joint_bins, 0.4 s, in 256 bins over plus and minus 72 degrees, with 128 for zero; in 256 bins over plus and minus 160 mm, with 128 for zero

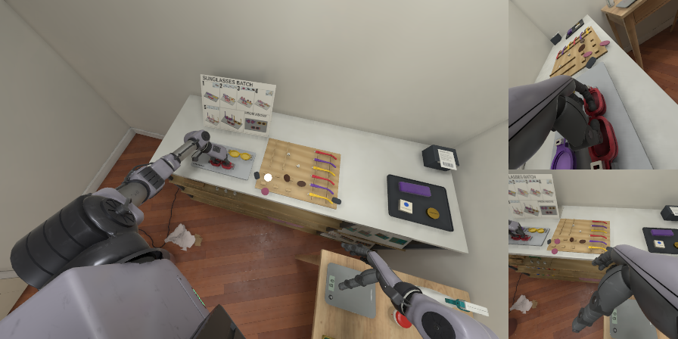R joints 9 31 117 -120 100 -158, 365 -174 1145, -43 37 -82, 90 28 -34, 96, tips 15 -12 123, 26 105 124, 5 106 125, -16 106 122, -40 102 103. L joints 3 38 63 79 -63 -82, 387 493 845, 0 0 -100, -64 77 0, 8, tips 16 -29 109, 22 -59 110, 5 -45 64, -12 -43 57, -28 -40 52. Torso joints 716. Base. Head 46 65. Camera 203 43 1727, 30 30 -91, 71 -70 0

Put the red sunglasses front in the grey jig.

128 128 128 128 128 128 255 128 128 128 128 128 128 128 128 128 128 128 128 128 128 128 130 127 124 127 128 126 0 128 128 128 128 128 128 128 128 128 128 128 128 128 128 128 128 128 128 128 128 128
